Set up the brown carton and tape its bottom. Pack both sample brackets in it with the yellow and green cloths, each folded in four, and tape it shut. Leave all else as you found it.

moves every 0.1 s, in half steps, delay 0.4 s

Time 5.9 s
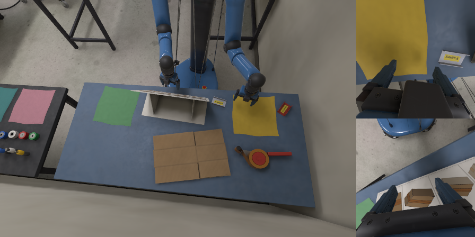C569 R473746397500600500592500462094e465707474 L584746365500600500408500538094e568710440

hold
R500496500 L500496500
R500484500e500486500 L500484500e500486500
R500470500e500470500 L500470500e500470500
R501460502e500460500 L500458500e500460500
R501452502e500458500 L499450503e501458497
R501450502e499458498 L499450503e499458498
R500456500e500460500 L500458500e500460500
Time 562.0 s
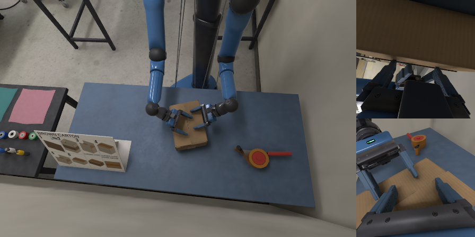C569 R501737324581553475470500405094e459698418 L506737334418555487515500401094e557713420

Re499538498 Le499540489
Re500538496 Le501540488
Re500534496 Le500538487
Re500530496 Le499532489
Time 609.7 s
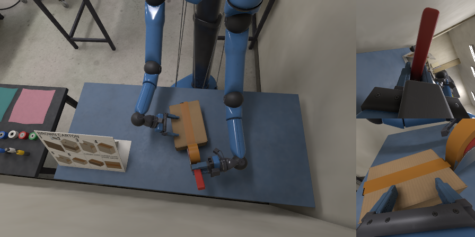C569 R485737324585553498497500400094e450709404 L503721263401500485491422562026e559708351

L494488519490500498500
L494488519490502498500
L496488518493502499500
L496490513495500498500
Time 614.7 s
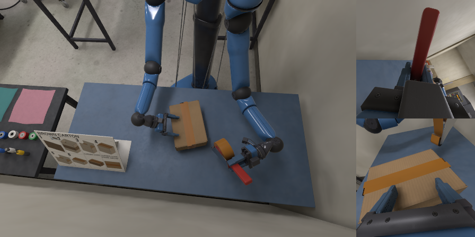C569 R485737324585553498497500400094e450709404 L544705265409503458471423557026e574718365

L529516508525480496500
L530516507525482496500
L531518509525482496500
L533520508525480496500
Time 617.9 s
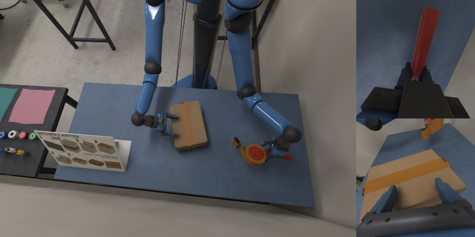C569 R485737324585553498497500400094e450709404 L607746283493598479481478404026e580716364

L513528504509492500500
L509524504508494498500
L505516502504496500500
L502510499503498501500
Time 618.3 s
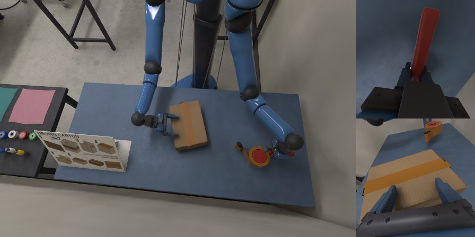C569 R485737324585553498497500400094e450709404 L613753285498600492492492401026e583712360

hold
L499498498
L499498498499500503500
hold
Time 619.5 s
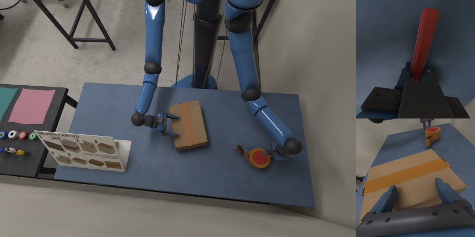C569 R485737324585553498497500400094e450709404 L617761287500600500499500400026e583710359

L499504498
L499504498
L499502498
hold
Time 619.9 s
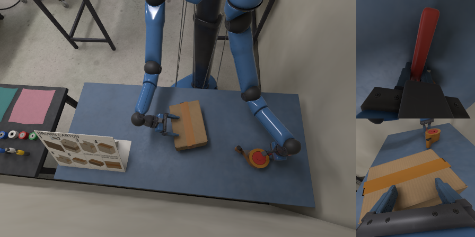C569 R485737324585553498497500400094e450709404 L616764287499600500500500400026e584711359

hold
L499502498501500497522
hold
hold
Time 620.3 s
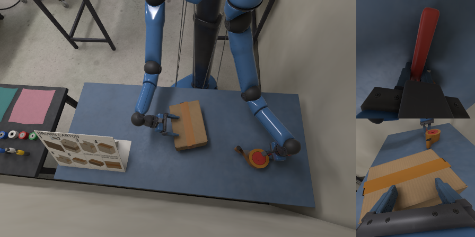C569 R485737324585553498497500400094e450709404 L616765287499600499500499400026e584710359

hold
hold
hold
hold
hold
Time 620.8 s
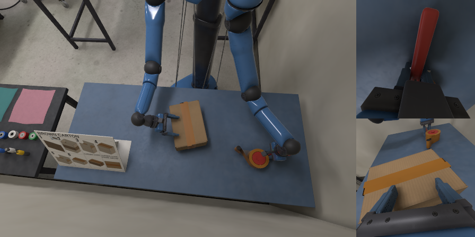C569 R485737324585553498497500400094e450709404 L616765287499600500500500400034e584710359

L499498498
L499492498
L500484500
L500476500
L499468498
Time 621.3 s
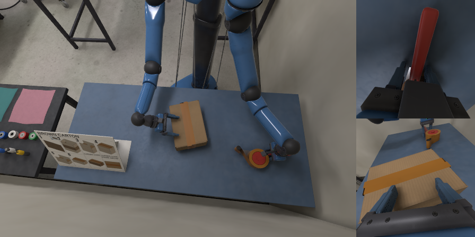C569 R485737324585553498497500400094e450709404 L616765287500600499500499400048e583711359

L499460498
L496456502498500501500
L495456503496502502505
L493464504492502502500
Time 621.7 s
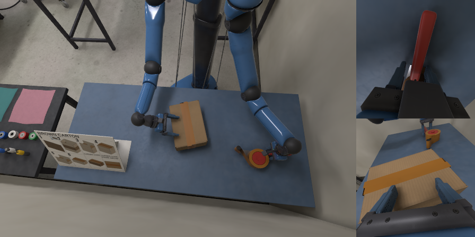C569 R485737324585553498497500400094e450709404 L616761287500600499500499400048e583711359

L490472503486502503512
L487486504479504506500
L486494503474506506505
L482496504472506507500
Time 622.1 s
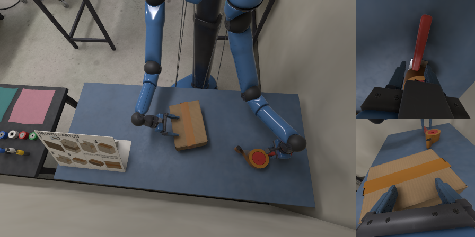C569 R485737324585553498497500400094e450709404 L616753287499600498500498400048e584711360

L479494506470506508500
L478490509468506507500
L476484510468506507500
L473478513470504506500
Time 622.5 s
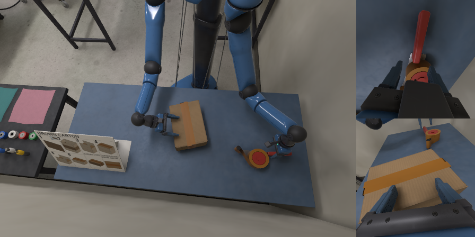C569 R485737324585553498497500400094e450709404 L613747289495598482497482402065e583717366

L472474516469504504500
L470470520469506504500
L467466523469506504500
L463460525469504504500
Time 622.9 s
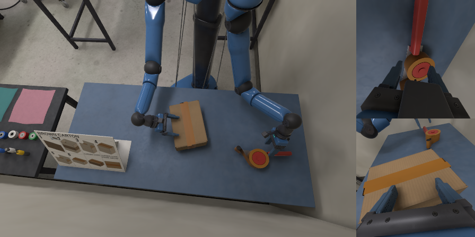C569 R485737324585553498497500400094e450709404 L608744291488591459494458409065e580725378

L462454528467504505500
L462450530467504505500
L461450533469504504500
L462452530472504503500
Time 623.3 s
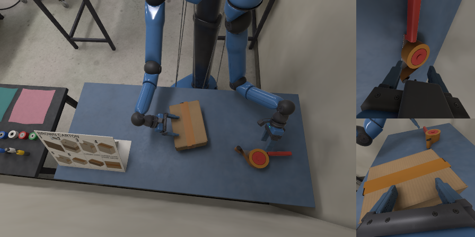C569 R485737324585553498497500400094e450709404 L602737296482577439493437422065e574731390

L469458527476504501500
L476470519483504502500
L485482510490502503500
L495492503
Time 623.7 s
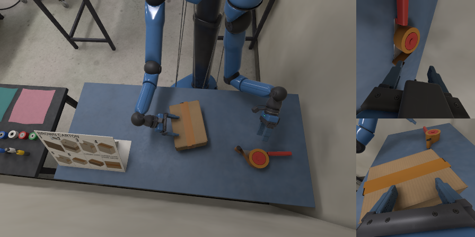C569 R485737324585553498497500400094e450709404 L593726304477559422494420441065e567735403

hold
hold
hold
R504514503
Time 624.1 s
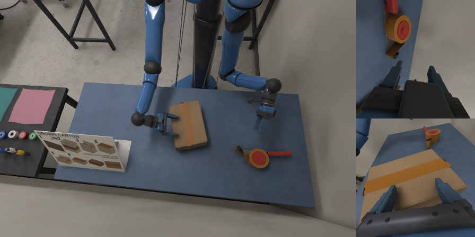C569 R485737324585553498497500400094e450709404 L588718309475547416494412453065e563736410

R508514503
R513514503
R515512504
R521512505
R525514505
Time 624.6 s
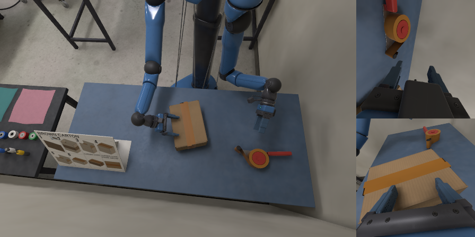C569 R485737324585553498497500400094e450709404 L588718310475547415495412453065e563736411

R529514508
R533514508
R538514508
R540514509
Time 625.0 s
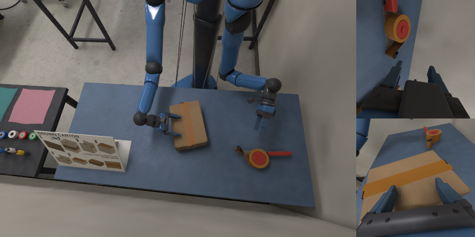C569 R489737325585553498497500400094e452710405 L588718309475547415495412453065e563736410

R540514509
R540514509
R543514510
R544514512
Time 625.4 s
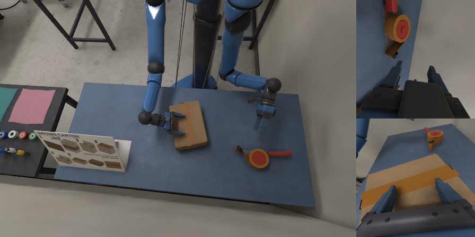C569 R495737326585553498497500400094e455712406 L588718310475547415495412453065e563736411

R544514512
R546514511
R547514510
R546514511
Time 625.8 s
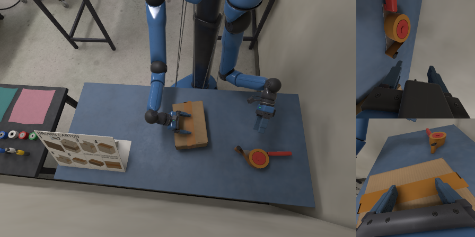C569 R502737327584553498498500400094e459713408 L588718309475547415495412453065e563736410

R546514511
R546514511
R547514510
R547514510
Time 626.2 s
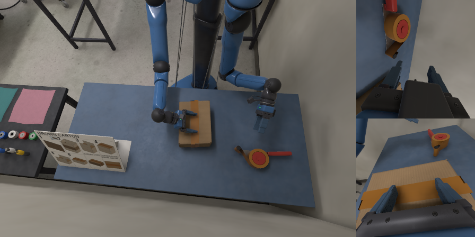C569 R512738329584554498497500400094e462715409 L588718309475547415495412453065e563736410

R547514512
R546514511
R546514511
R546514511
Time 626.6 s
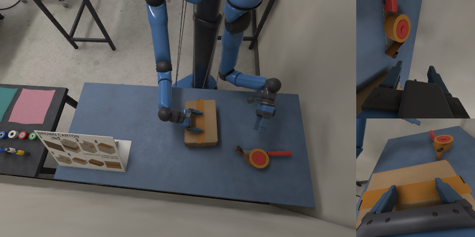C569 R521738330584554498497500400094e466716410 L588718309475547415495412453065e563736411

R547514512
R546514511
R546514511
R547514512
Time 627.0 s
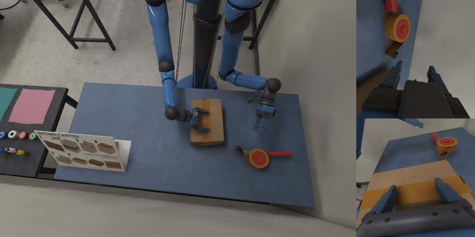C569 R530738332584554498497500400094e470716411 L588718309475547415495412453065e563736411

R547514512
R546514511
R546514511
R544514512
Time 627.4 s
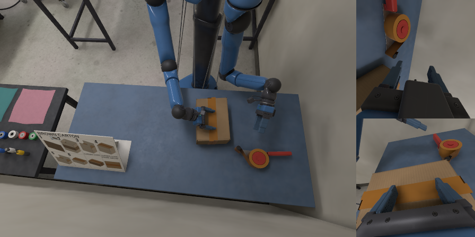C569 R538738333584554498497500400094e473716412 L588718309475547415495412453065e563736411

R545514513
R546514511
R544514512
R538514510
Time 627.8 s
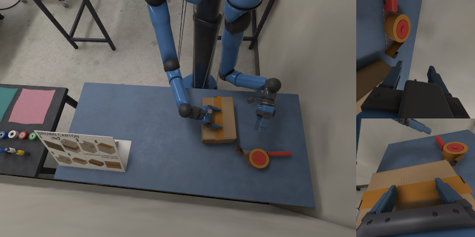C569 R547738334584554498497500400094e477716412 L588718309475547415495412453065e563736411

R536514509
R531514509
R526514507
R521514507
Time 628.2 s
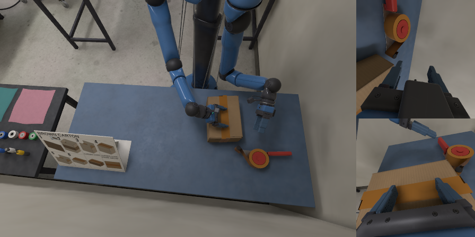C569 R555738336584554498497500400094e481715412 L588718309475547415495412453065e563736411

R517514507
R514514506
hold
hold
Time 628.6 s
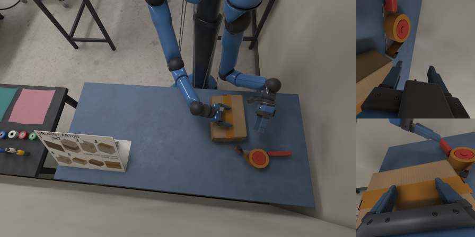C569 R561738337584554498497500400094e483714412 L588718309475547415495412453065e563736411

hold
hold
R506514504
R509514504
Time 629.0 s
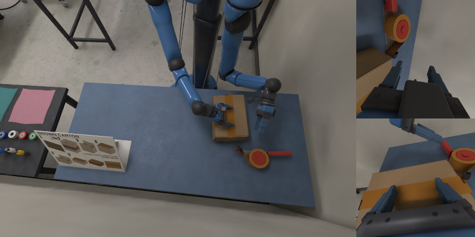C569 R563738337584554498497500400094e484714412 L588718309475547415495412453065e563736411

R513516504
R521516505
R525516505
R530516505
R532516506
R532516506
R532516506
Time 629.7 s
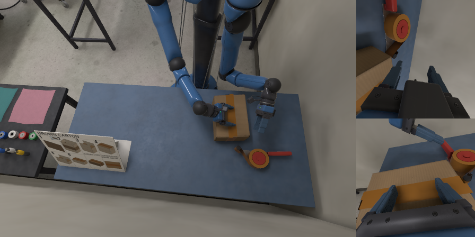C569 R565738337584553498497500400094e485713412 L588718309475547415495412453065e563736411

R532516506
R532516506
R530516507
R526516507
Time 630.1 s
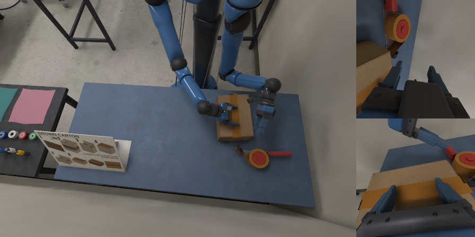C569 R570738338584553498497500400094e488712412 L588718309475547415495412453065e563736411

R518516504
R513516504
hold
hold
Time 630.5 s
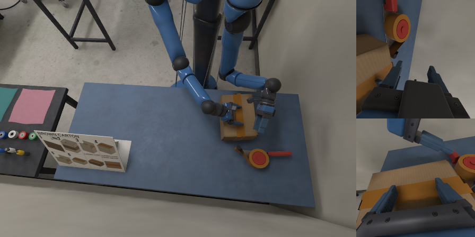C569 R576738338584553498497500400094e491710411 L588718309475547415495412453065e563736411

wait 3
R506514504 L502498499
R506506504e503490501 L502490499e498490501
R506494504e503478501 L502480499e498478501
R506476504e503466501 L502470499e499466503
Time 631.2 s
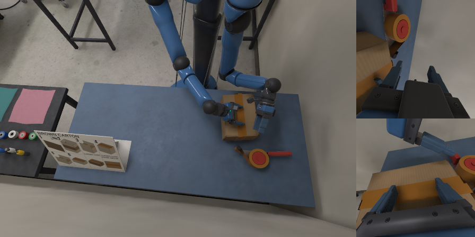C569 R578738338584553498497500400094e492709411 L588718309475547415495412453065e563736411

R501458502e500460500 L500460500e498460501
R499450503e500458500 L498450501e501458497
R498448501e500458500 L498446501e504458496
R500454500e500458500 L500454500e502458499
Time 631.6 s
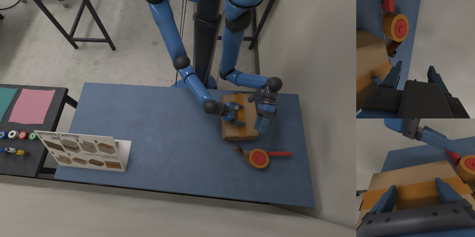C569 R578737338584554498497501400094e492707411 L588716309475547415495412453065e563734410

R500458500e500458500 L500462500e499458503
R500460500e500458500 L500462500e499460503
R500460500e500460500 L500458500e500460500
R501458502e500460500 L500458500e500460500
